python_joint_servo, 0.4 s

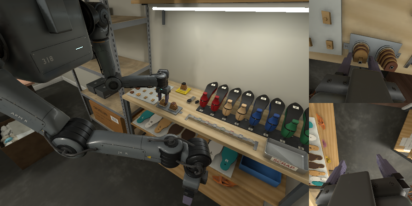R joints 31 -8 -14 56 1 -88 16, 584 -90 116, 0 0 -100, 0 -100 0, 94. L joints -3 0 31 93 65 -91 -22, 285 489 62, 0 1 -100, 96 -27 0, 51. Torso joints 614. Base. Camera 577 -374 699, -32 75 -59, 93 36 -4
right.servo_j([0.540, -0.147, -0.241, 0.986, 0.009, -1.543, 0.272])
right.gripper.move(0.094)
left.servo_j([-0.045, 0.001, 0.549, 1.620, 1.133, -1.592, -0.385])
left.gripper.move(0.051)
torso.move(0.614)
base.move(0.000, 0.000, 0.000)

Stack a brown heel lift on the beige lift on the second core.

right.servo_j([0.539, -0.147, -0.241, 0.987, 0.009, -1.544, 0.272])
left.servo_j([-0.156, 0.082, 0.504, 1.734, 1.158, -1.727, -0.347])
